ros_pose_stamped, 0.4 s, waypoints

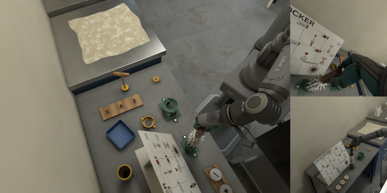R 485 -20 266, -1 1 -100, 55 -84 -1, 11, tips 13 22 105, 13 53 106, 6 38 53. Camera 741 7 888, -29 -37 -88, -72 70 -5
pose: {position: {x: 0.4849, y: -0.0198, z: 0.2660}, orientation: {x: -0.958, y: -0.286, z: 0.004, w: 0.006}}
gripper: {position: 0.0106}
thumb: {thumb_x: 0.0133, thumb_y: 0.0224, thumb_z: 0.1046}
index: {index_x: 0.0134, index_y: 0.0532, index_z: 0.1056}
middle: {middle_x: 0.0057, middle_y: 0.0380, middle_z: 0.0528}

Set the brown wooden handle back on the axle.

pose: {position: {x: 0.4850, y: -0.0193, z: 0.2650}, orientation: {x: -0.968, y: 0.250, z: 0.002, w: 0.000}}
gripper: {position: 0.0000}
thumb: {thumb_x: 0.0143, thumb_y: 0.0400, thumb_z: 0.0993}
index: {index_x: 0.0154, index_y: 0.0368, index_z: 0.0997}
middle: {middle_x: 0.0057, middle_y: 0.0375, middle_z: 0.0535}
